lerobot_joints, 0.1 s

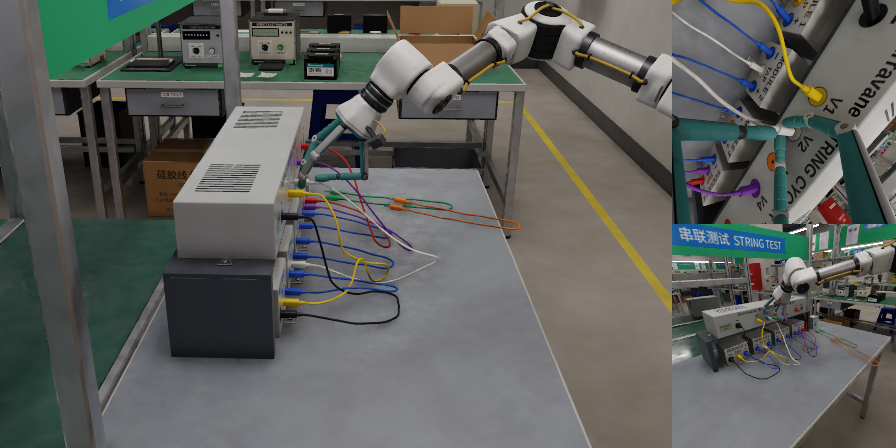R joints 123 36 -117 93 72 -54 65, 858 -178 971, 64 2 -77, 77 2 64, 11, tips 0 -16 168, 10 -1 196, -10 -1 196. Torso joints 223. Base. Camera 736 1152 1460, 4 -92 -40, -100 -4 0
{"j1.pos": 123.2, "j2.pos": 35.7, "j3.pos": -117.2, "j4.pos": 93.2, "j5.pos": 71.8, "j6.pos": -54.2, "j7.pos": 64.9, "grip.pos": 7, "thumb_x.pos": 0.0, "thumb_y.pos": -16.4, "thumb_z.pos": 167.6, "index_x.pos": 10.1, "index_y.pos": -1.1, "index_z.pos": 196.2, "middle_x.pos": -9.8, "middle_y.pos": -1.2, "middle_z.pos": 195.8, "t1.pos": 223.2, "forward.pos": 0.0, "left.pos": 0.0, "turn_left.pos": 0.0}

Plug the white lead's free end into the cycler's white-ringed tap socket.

{"j1.pos": 123.0, "j2.pos": 35.3, "j3.pos": -117.1, "j4.pos": 92.3, "j5.pos": 72.0, "j6.pos": -54.0, "j7.pos": 64.5, "grip.pos": 0, "thumb_x.pos": 0.0, "thumb_y.pos": -16.2, "thumb_z.pos": 167.8, "index_x.pos": -1.9, "index_y.pos": 1.3, "index_z.pos": 193.3, "middle_x.pos": 1.8, "middle_y.pos": 1.0, "middle_z.pos": 193.1, "t1.pos": 223.2, "forward.pos": 0.2, "left.pos": -0.1, "turn_left.pos": 0.0}
